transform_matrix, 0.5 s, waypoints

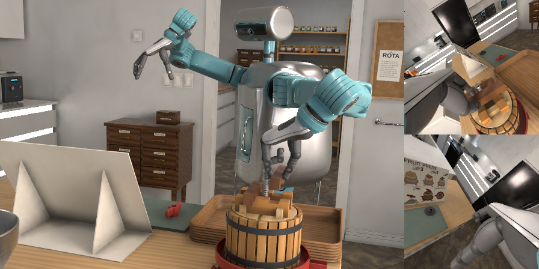R 457 -4 423, 0 0 -100, 100 0 0, 96, tips 15 -12 123, 21 106 124, 4 106 125. L 215 681 256, -7 -21 -98, -91 42 -2, 6, tips 15 -33 124, 16 -62 126, 7 -45 62. Base. Camera 518 1595 506, -14 -97 -18, -99 14 3
right matrix: 0.000 1.000 0.005 0.457 1.000 0.000 0.000 -0.004 0.000 0.005 -1.000 0.423; gripper: 0.096; thumb: 0.015 -0.012 0.123; index: 0.021 0.106 0.124; middle: 0.004 0.106 0.125
left matrix: -0.413 -0.908 -0.068 0.215 -0.885 0.418 -0.205 0.681 0.215 -0.025 -0.976 0.256; gripper: 0.006; thumb: 0.015 -0.033 0.124; index: 0.016 -0.062 0.126; middle: 0.007 -0.045 0.062
base: 0.000 0.000 0.000

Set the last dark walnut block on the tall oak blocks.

right matrix: 0.000 1.000 0.007 0.457 1.000 0.000 0.000 -0.004 0.000 0.007 -1.000 0.423
left matrix: -0.414 -0.908 -0.068 0.217 -0.886 0.419 -0.200 0.680 0.210 -0.023 -0.977 0.231; gripper: 0.000; thumb: 0.016 -0.046 0.120; index: 0.018 -0.047 0.121
